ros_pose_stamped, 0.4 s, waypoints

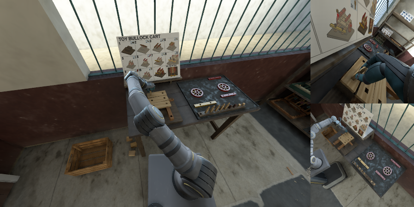R 585 176 923, 21 1 -98, 28 -96 5, 0, tips 13 31 104, 13 50 105, 5 38 53. Base. Camera 17 157 1448, 65 -2 -76, -3 -100 0
pose: {position: {x: 0.5850, y: 0.1764, z: 0.9231}, orientation: {x: 0.985, y: 0.141, z: 0.103, w: 0.010}}
gripper: {position: 0.0005}
thumb: {thumb_x: 0.0132, thumb_y: 0.0310, thumb_z: 0.1038}
index: {index_x: 0.0132, index_y: 0.0505, index_z: 0.1047}
middle: {middle_x: 0.0052, middle_y: 0.0376, middle_z: 0.0526}
base: {forward: 0.0000, left: 0.0000, turn_left: 0.000}

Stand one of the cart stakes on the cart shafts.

pose: {position: {x: 0.5849, y: 0.1763, z: 0.9243}, orientation: {x: 0.985, y: 0.141, z: 0.103, w: 0.010}}
gripper: {position: 0.0054}
thumb: {thumb_x: 0.0131, thumb_y: 0.0281, thumb_z: 0.1038}
index: {index_x: 0.0130, index_y: 0.0534, index_z: 0.1048}
middle: {middle_x: 0.0052, middle_y: 0.0377, middle_z: 0.0525}
base: {forward: 0.0000, left: 0.0002, turn_left: 0.000}
